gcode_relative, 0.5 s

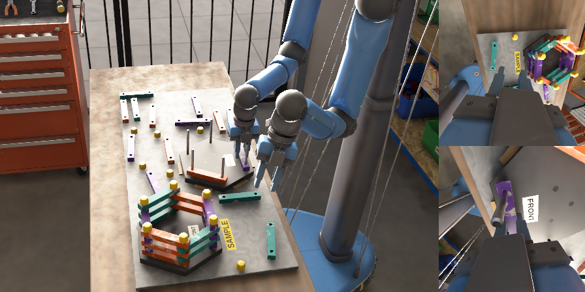R 366 86 929, 0 -1 -100, 100 0 0, 21. L 397 438 1115, 24 16 -96, 95 -25 19, 32. Base. Camera 743 1385 2020, -18 -76 -62, -98 19 4

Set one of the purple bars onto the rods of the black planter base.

T1 G91 G1 X-0.2 Y0.0 Z-3.2 A-0.1 B0.1 C0.0 S31.9
